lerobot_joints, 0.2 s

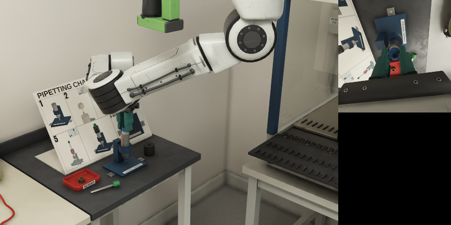R joints -46 63 87 81 -63 -88 -132, 841 2 161, 0 0 -100, -99 -13 0, 23. Torso joints 579. Base. Camera -357 832 840, 70 -60 -40, -65 -76 0
{"j1.pos": -46.1, "j2.pos": 63.2, "j3.pos": 87.5, "j4.pos": 80.6, "j5.pos": -63.1, "j6.pos": -88.0, "j7.pos": -132.1, "grip.pos": 25, "t1.pos": 578.6, "forward.pos": 0.0, "left.pos": 0.0, "turn_left.pos": 0.0}

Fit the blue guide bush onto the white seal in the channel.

{"j1.pos": -46.1, "j2.pos": 63.1, "j3.pos": 87.5, "j4.pos": 80.6, "j5.pos": -63.1, "j6.pos": -87.9, "j7.pos": -132.1, "grip.pos": 36, "t1.pos": 578.6, "forward.pos": -0.1, "left.pos": 0.0, "turn_left.pos": 0.0}
